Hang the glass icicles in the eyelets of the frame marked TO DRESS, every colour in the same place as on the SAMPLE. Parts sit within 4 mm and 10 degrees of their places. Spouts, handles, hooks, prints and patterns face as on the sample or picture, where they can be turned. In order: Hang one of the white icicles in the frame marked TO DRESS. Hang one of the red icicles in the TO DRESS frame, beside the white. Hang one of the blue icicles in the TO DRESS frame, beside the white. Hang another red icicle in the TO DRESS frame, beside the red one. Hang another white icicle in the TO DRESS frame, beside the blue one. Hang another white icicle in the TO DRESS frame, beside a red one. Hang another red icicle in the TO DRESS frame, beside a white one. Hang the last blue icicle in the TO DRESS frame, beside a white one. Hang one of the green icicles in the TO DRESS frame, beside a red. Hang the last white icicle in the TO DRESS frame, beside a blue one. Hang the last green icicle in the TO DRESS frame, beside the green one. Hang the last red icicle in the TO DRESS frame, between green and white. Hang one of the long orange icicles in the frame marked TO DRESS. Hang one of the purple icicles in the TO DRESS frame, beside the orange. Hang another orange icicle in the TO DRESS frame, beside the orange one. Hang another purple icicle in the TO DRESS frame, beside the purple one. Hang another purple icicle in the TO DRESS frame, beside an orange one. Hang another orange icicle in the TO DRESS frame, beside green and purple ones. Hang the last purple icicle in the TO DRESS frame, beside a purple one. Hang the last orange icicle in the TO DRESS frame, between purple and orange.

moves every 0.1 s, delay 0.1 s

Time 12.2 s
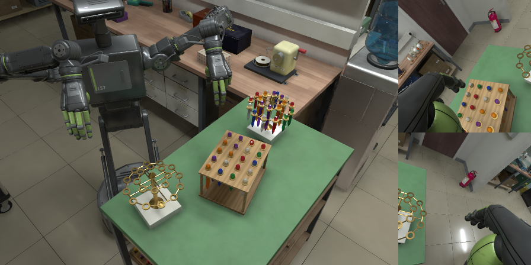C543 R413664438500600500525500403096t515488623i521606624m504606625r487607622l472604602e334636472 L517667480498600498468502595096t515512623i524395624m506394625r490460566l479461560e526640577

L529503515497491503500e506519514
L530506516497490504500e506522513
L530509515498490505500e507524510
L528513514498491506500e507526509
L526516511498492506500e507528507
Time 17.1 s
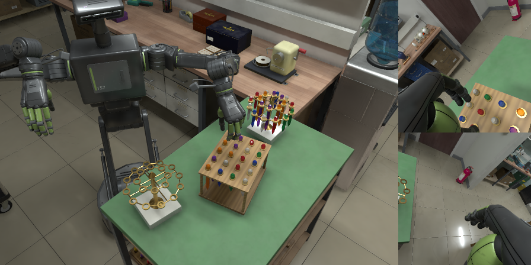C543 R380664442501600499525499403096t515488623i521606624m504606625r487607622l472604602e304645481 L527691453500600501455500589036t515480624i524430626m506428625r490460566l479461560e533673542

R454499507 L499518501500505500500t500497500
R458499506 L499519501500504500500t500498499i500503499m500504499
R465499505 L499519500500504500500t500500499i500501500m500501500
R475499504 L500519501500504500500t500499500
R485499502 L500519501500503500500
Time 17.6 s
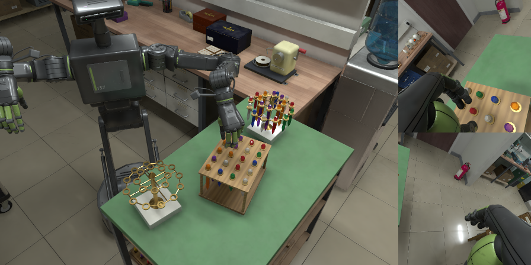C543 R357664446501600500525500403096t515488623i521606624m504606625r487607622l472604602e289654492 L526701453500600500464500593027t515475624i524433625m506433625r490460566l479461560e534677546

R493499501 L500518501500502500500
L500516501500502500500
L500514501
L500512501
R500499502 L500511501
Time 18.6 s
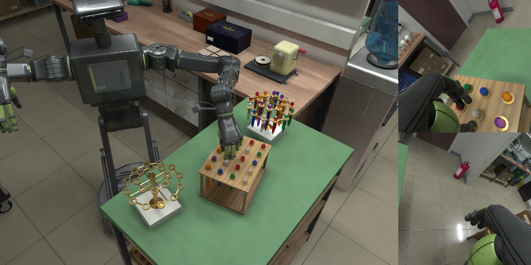C543 R353664446500600500525500403096t515488623i521606624m504606625r487607622l472604602e287656494 L527716453500600500468500595027t515475624i524432626m506432625r490460566l479461560e535682550

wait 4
R499499501
R499498502 L500499501
hold
hold
R499499501
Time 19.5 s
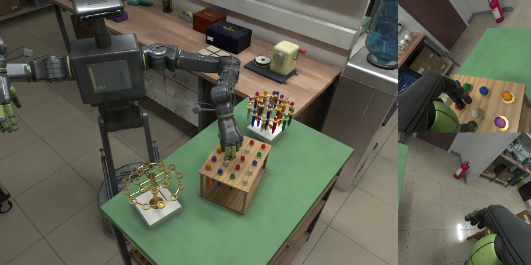C543 R353663446500600500525500403096t515488623i521606624m504606625r487607622l472604602e287656494 L527716453500600500468500595027t515475624i524432626m506432625r490460566l479461560e535682550

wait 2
L499503499
L499508497
L499511497e500501499
Re500500501 L500512499
L500511501
L500509501
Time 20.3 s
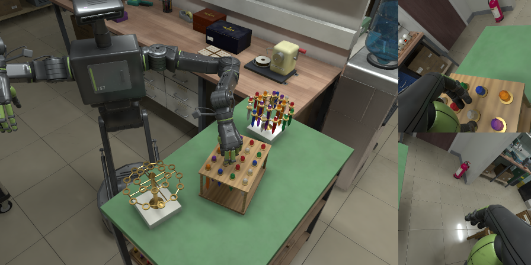C543 R353664446500600500525500403096t515488623i521606624m504606625r487607622l472604602e288656494 L527721451500600500468500595027t515475624i524432626m506432625r490460566l479461560e535683549

L500507501
L500505500
L499503501
hold
hold
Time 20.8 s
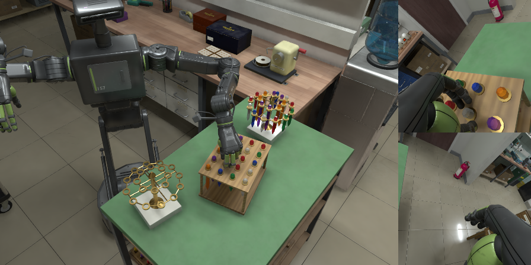C543 R353663446500600500525500403096t515488623i521606624m504606625r487607622l472604602e287656494 L527725451500600500468500595027t515475624i524432626m506432625r490460566l479461560e535684549

hold
L500501501
L500502501
L500502501
hold
hold
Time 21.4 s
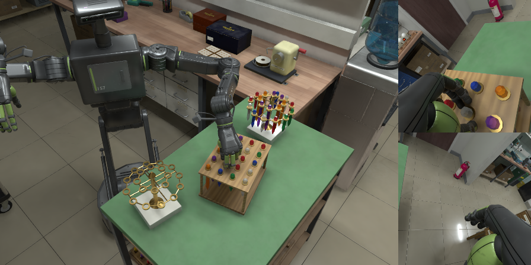C543 R353663446500600500525500403096t515488623i521606624m504606625r487607622l472604602e287656494 L527726451500600500468500595027t515475624i524432626m506432625r490460566l479461560e535684550

hold
L499501501
L499502501
L499503501
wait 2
L501499500
L503495499t500495500i500505500m500505500
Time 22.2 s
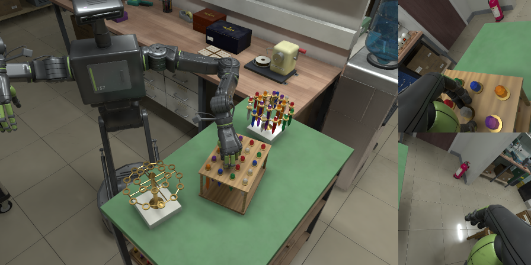C543 R353663446500600500525500403096t515488623i521606624m504606625r487607622l472604602e288656494 L527726451500600500468500595027t515474624i524432626m506432625r490460566l479461560e535684550

hold
L501496501i500506500m500505500
Lt500496500i500506500m500505500
Lt500496500i500506500m500505500
Lt500496500i500506500m500505500
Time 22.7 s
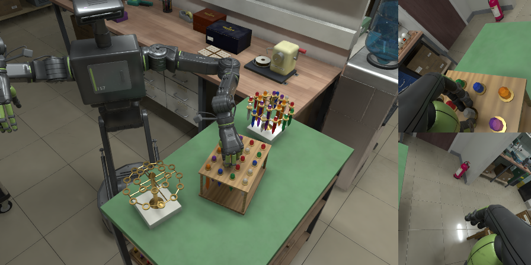C543 R353663446500600500525500403096t515488623i521606624m504606625r487607622l472604602e287656494 L528725451500600500468500595016t515469624i524439626m506438626r490460566l479461560e535684549

Lt500501500i500502500m500505500
Lt500501500m500505500
Lt500498499i499503499m500501499
Lt501491498i499505499m500501499r500500499l500500499
Lt501492498m500500499r500500497l500500498
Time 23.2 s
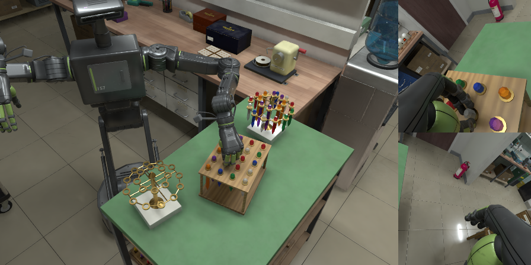C543 R353663446500600500525500403096t515488623i521606624m504606625r487607622l472604602e287656494 L528725451500600500468500595012t515470625i524442626m506444626r490460566l479461560e535684549

L499499501l501500497
Lt501494499r500500497
Lm500502499l501499498
hold
Lr499499499l500499499
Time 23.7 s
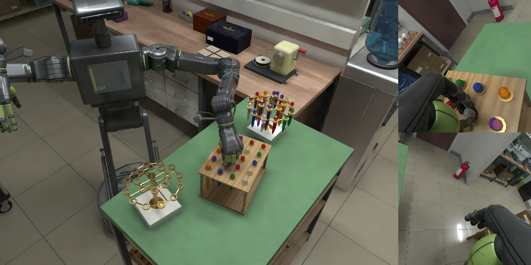C543 R353663446500600500525500403096t515488623i521606624m504606625r487607622l472604602e287656494 L528725451500600500468500595010t515468625i524443626m506443625r491460562l479461556e535684549

hold
L500498501
L500492501
L499483501
L499469501
L499457501
L497452501i499505498r500500499l500500499
